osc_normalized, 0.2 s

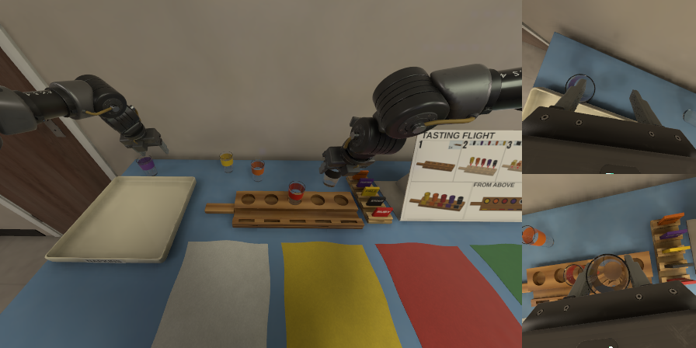R 540 -222 987, 50 2 -86, 5 -100 0, 54. L 709 431 933, 42 7 -90, 16 -99 0, 79. Base. Head 0 43. Camera 133 0 1346, 73 0 -68, 0 -100 0

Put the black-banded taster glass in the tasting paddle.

[-0.004, -0.210, -0.064, 0.007, -0.001, -0.043, 0.14, 0.000, 0.000, 0.000, 0.000, 0.000, 0.000, -0.44, 0.000, 0.000, 0.000, 0.000, 0.000]
